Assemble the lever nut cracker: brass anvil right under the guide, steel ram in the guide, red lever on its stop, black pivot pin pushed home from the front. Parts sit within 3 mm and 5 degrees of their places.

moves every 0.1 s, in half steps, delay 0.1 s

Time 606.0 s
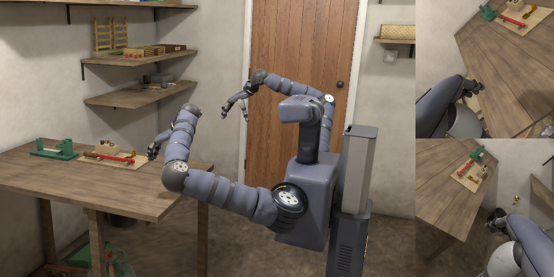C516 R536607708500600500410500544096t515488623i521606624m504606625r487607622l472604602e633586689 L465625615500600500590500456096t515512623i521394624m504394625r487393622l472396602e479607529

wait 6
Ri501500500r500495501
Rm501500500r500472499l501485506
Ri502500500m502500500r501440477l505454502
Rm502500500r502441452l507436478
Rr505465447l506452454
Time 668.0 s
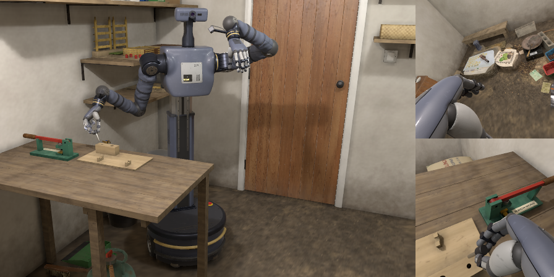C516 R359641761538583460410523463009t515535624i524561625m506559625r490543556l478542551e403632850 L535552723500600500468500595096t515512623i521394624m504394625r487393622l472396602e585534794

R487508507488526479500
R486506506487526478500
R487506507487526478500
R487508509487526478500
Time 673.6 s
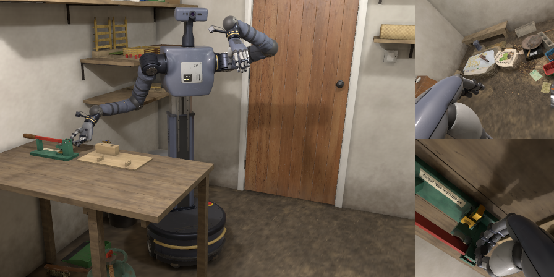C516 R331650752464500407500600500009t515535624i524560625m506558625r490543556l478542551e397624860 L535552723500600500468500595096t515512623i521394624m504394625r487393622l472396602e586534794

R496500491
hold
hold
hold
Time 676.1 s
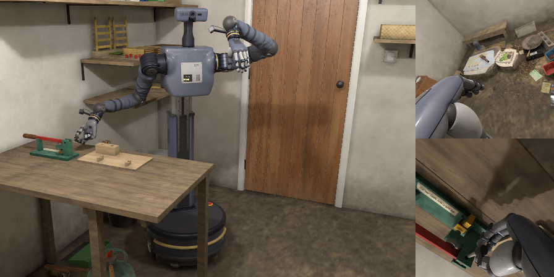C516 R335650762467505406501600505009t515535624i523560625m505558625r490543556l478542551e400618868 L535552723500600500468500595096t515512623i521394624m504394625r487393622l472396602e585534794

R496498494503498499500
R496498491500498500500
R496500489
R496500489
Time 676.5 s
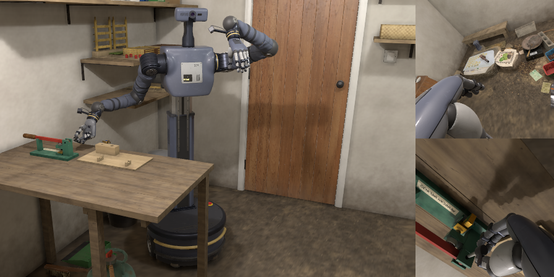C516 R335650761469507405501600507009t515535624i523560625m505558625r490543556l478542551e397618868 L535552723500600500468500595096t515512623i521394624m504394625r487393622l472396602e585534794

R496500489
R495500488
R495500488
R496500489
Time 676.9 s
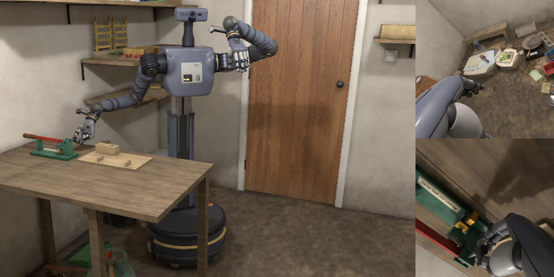C516 R334650758469507405501600506009t515535624i523560625m505558625r490543556l478542551e395619866 L535552723500600500468500595096t515512623i521394624m504394625r487393622l472396602e585534794

R496500491
R496500491
R496500489
R496502489
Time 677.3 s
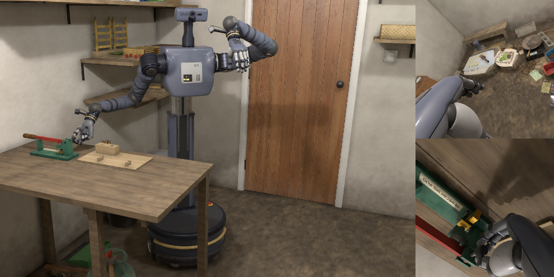C516 R333650756469507405501600507009t515535624i523560625m505558625r490543556l478542551e394619864 L535552723500600500468500595096t515512623i521394624m504394625r487393622l472396602e585534794

R496500489
R496500489
R496500489
R495500488
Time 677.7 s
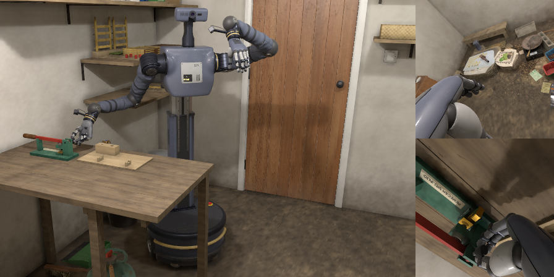C516 R332650754469507405501600507009t515535624i523560625m505558625r490543556l478542551e393620862 L535552723500600500468500595096t515512623i521394624m504394625r487393622l472396602e585534794

R494500490
R496500491t501518493
R496500491
R496500491
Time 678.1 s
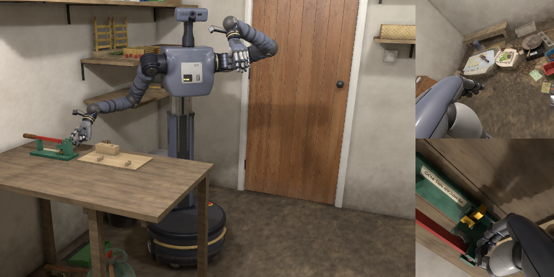C516 R331650751469507405501600507009t515536624i523560625m505558625r490543556l478542551e392621860 L535552723500600500468500595096t515512623i521394624m504394625r487393622l472396602e585534794

hold
hold
Rt501516495i499491497m500491495
Rt500507498i499496499m500496498
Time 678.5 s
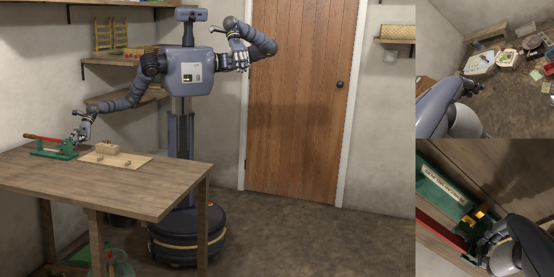C516 R331650751469507405501600507009t514535624i523560625m505558625r490543556l478542551e391622859 L535552723500600500468500595096t515512623i521394624m504394625r487393622l472396602e585534794

Rt500499500i500501500m500501500
Rt500498500i500502500m500502500
Rt500497500i500503500m500503500
Rt500496500i500504500m500504500
Rt501489500i500511500m500512500r500498503l500499501
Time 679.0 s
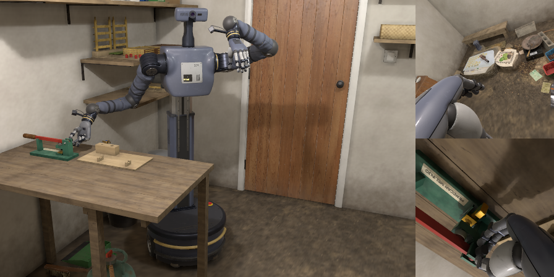C516 R331650750469507405501600507014t514533624i523563625m505560625r490543556l478542551e391622859 L535552723500600500468500595096t515512623i521394624m504394625r487393622l472396602e585534794

Rt501485500i500514500m501517500r500499503l501498505
Ri500510500m501513500r500498506l500499504
Rr500499504l500499503
Rl500500502
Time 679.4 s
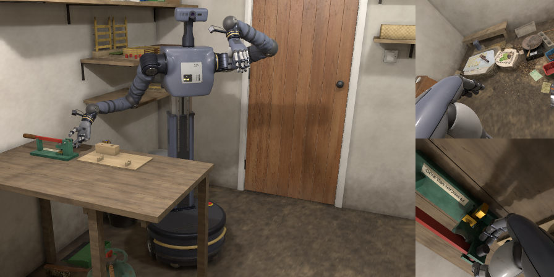C516 R331650750469507405501600507041t515519624i523576625m506576625r490542559l478540555e391622859 L535552723500600500468500595096t515512623i521394624m504394625r487393622l472396602e585534794

Rr500500502
Rr500500502l501500502
Rr500500502
R501500503r500500502l500500502
R507500517r500500502l500500502
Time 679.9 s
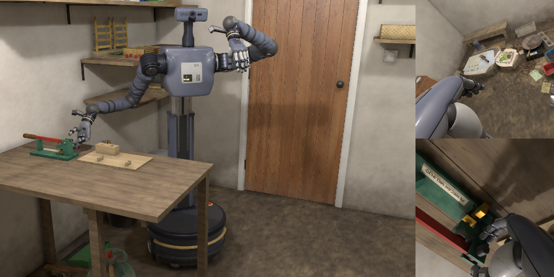C516 R331650750469507405501600507045t515517624i523576625m506577625r490541564l479540557e391622859 L535552723500600500468500595096t515512623i521394624m504394625r487393622l472396602e585534794

R513496536
R524492546r500499501
R537490546e538480544
R552484522e545496527
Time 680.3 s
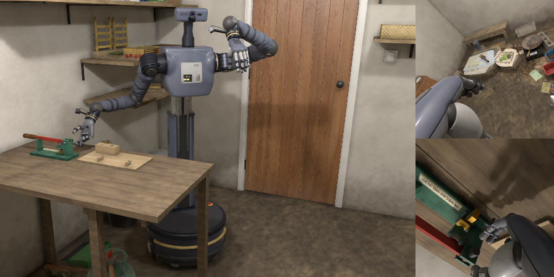C516 R335649758469507405501600507045t515517624i523576625m506577625r490541566l478540559e395620865 L535552723500600500468500595096t515512623i521394624m504394625r487393622l472396602e585534794

R565480490e549522500
R562480475
R550484476
R529490488
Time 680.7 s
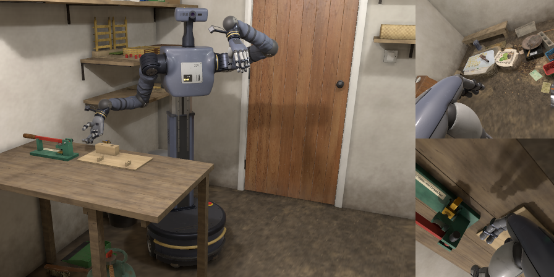C516 R348645757469507405501600507045t515517624i523576625m506577625r490540566l478540559e405622867 L535552723500600500468500595096t515512623i521394624m504394625r487393622l472396602e585534794

R511496496
R502500501
hold
hold
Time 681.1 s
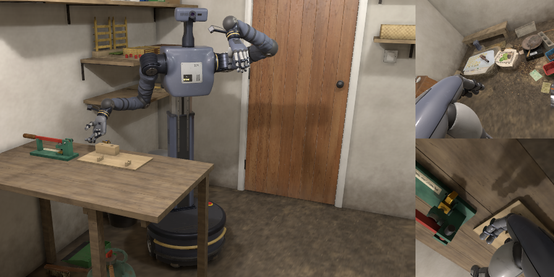C516 R350644756469507405501600507045t515517624i523576625m506577625r490540566l478540559e407623866 L535552723500600500468500595096t515512623i521394624m504394625r487393622l472396602e585534794

hold
hold
hold
hold
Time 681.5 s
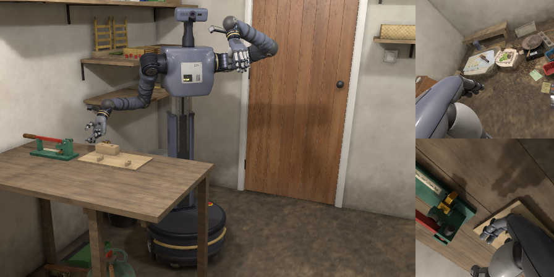C516 R350644756469507405501600507045t515517624i523576625m506577625r490540566l478540559e407623866 L535552723500600500468500595096t515512623i521394624m504394625r487393622l472396602e585534794

hold
hold
hold
hold
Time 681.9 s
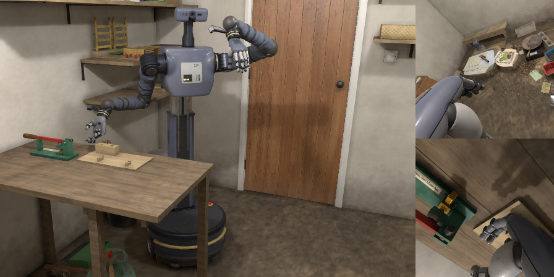C516 R350644756469507405501600507045t515517624i523576625m506577625r490540566l478540559e407623866 L535552723500600500468500595096t515512623i521394624m504394625r487393622l472396602e585534794

done
